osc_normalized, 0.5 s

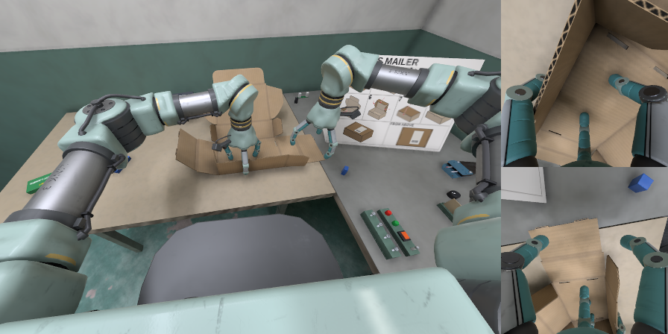R 503 -269 68, 1 0 -100, -80 61 -1, 118, tips 0 -67 147, 58 33 147, -59 33 146. L 489 -26 18, -4 -1 -100, 46 89 -3, 83, tips 0 49 147, 42 -24 147, -43 -25 146. Base. Head -6 52. Camera 95 -9 482, 61 -6 -79, -11 -99 0

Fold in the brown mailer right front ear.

[-0.427, -0.115, -0.055, 0.000, 0.000, 0.000, -0.67, 0.000, 0.000, 0.000, 0.000, 0.000, 0.000, 0.000, 0.000, 0.000, 0.000, 0.000, 0.000, 0.000, 0.000, 0.000, -0.32, 0.000, 0.000, 0.000, 0.000, 0.000, 0.000, 0.009, 0.005, 0.004, 0.000, 0.000, 0.000, 0.000, 0.000]
